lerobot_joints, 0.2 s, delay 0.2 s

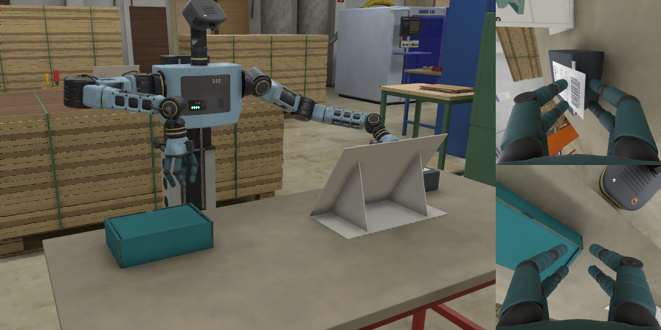R joints 99 61 -103 115 89 -78 -71, 453 -221 950, 10 5 -99, -58 82 -1, 30, tips 19 -23 131, 19 23 131, -19 23 131, -19 -23 131. L joints 159 122 -146 62 107 -48 -63, 435 696 880, 82 0 -58, -58 0 -82, 29, tips 19 23 131, 19 -23 131, -19 -23 131, -19 23 131. Torso joints 697. Base. Camera 1722 -657 1388, -85 44 -28, 46 89 0
{"right_j1.pos": 98.6, "right_j2.pos": 60.5, "right_j3.pos": -102.6, "right_j4.pos": 114.8, "right_j5.pos": 89.0, "right_j6.pos": -77.8, "right_j7.pos": -71.0, "right_grip.pos": 27, "right_thumb_x.pos": 18.7, "right_thumb_y.pos": -22.9, "right_thumb_z.pos": 131.0, "right_index_x.pos": 18.6, "right_index_y.pos": 23.3, "right_index_z.pos": 130.9, "right_middle_x.pos": -18.6, "right_middle_y.pos": 23.3, "right_middle_z.pos": 131.1, "right_ring_x.pos": -18.6, "right_ring_y.pos": -23.2, "right_ring_z.pos": 131.2, "left_j1.pos": 158.8, "left_j2.pos": 121.8, "left_j3.pos": -146.3, "left_j4.pos": 61.8, "left_j5.pos": 106.9, "left_j6.pos": -47.8, "left_j7.pos": -63.0, "left_grip.pos": 26, "left_thumb_x.pos": 18.9, "left_thumb_y.pos": 22.7, "left_thumb_z.pos": 131.3, "left_index_x.pos": 18.6, "left_index_y.pos": -22.8, "left_index_z.pos": 130.8, "left_middle_x.pos": -18.6, "left_middle_y.pos": -22.9, "left_middle_z.pos": 131.0, "left_ring_x.pos": -18.6, "left_ring_y.pos": 22.9, "left_ring_z.pos": 131.4, "t1.pos": 697.1, "forward.pos": 0.0, "left.pos": 0.0, "turn_left.pos": 0.0}

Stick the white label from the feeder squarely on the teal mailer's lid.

{"right_j1.pos": 98.6, "right_j2.pos": 60.5, "right_j3.pos": -102.6, "right_j4.pos": 114.8, "right_j5.pos": 89.0, "right_j6.pos": -77.8, "right_j7.pos": -71.0, "right_grip.pos": 27, "right_thumb_x.pos": 18.7, "right_thumb_y.pos": -22.9, "right_thumb_z.pos": 131.1, "right_index_x.pos": 18.6, "right_index_y.pos": 23.3, "right_index_z.pos": 130.9, "right_middle_x.pos": -18.6, "right_middle_y.pos": 23.5, "right_middle_z.pos": 131.2, "right_ring_x.pos": -18.6, "right_ring_y.pos": -23.6, "right_ring_z.pos": 131.3, "left_j1.pos": 158.8, "left_j2.pos": 121.7, "left_j3.pos": -146.3, "left_j4.pos": 61.8, "left_j5.pos": 106.9, "left_j6.pos": -47.7, "left_j7.pos": -63.0, "left_grip.pos": 17, "left_thumb_x.pos": 18.9, "left_thumb_y.pos": 17.2, "left_thumb_z.pos": 131.3, "left_index_x.pos": 18.6, "left_index_y.pos": -18.8, "left_index_z.pos": 130.8, "left_middle_x.pos": -18.6, "left_middle_y.pos": -17.9, "left_middle_z.pos": 131.0, "left_ring_x.pos": -18.6, "left_ring_y.pos": 17.4, "left_ring_z.pos": 131.3, "t1.pos": 697.1, "forward.pos": 0.0, "left.pos": -0.1, "turn_left.pos": 0.0}
